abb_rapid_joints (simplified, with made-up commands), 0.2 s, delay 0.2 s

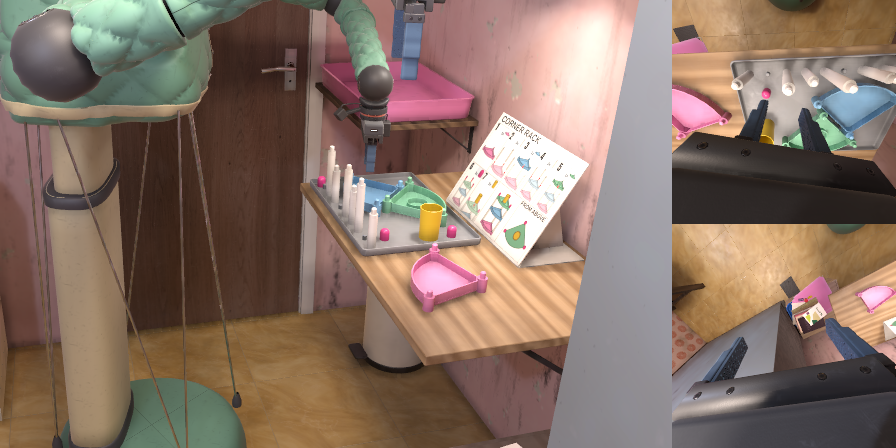R joints -59 85 86 102 93 -116 8, 523 -763 1463, 0 0 -100, 0 100 0, 110. L joints 73 40 -102 121 -114 78 -94, 569 77 997, 0 0 -100, -1 100 0, 44. Torso joints 914. Base. Camera 383 -1832 1712, 5 91 -42, 100 -3 5
T_ROB_R: MoveAbsJ [-59.4,85.1,85.5,102.1,93.0,-115.7,8.0], v10, fine, tool0;
T_ROB_R: g_MoveTo 110.0;
T_ROB_L: MoveAbsJ [73.3,39.8,-102.3,121.2,-113.8,77.6,-94.0], v10, fine, tool0;
T_ROB_L: g_MoveTo 43.8;
Set_torso [914.2];
Set_base [0.0,0.0,0.0];

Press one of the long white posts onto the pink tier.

T_ROB_R: MoveAbsJ [-59.4,85.2,85.5,102.1,93.0,-115.7,8.0], v10, fine, tool0;
T_ROB_L: MoveAbsJ [72.3,40.5,-103.6,122.0,-115.6,76.7,-93.3], v40, fine, tool0;
T_ROB_L: g_MoveTo 43.2;
Set_base [-0.1,0.0,0.0];
